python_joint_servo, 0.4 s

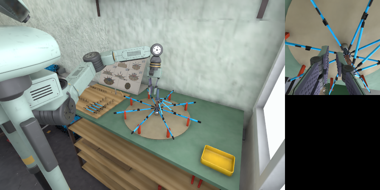R joints -29 103 83 84 66 102 107, 721 -151 136, -21 -5 -98, 24 -97 0, 14. Torso joints 597. Base. Camera 25 -530 562, 73 48 -50, 54 -84 -1
arm.servo_j([-0.507, 1.790, 1.447, 1.472, 1.158, 1.782, 1.869])
arm.gripper.move(0.014)
torso.move(0.597)
base.move(0.000, 0.000, 0.000)

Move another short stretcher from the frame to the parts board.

arm.servo_j([-0.281, 1.795, 1.532, 1.185, 1.148, 1.847, 2.154])
torso.move(0.598)
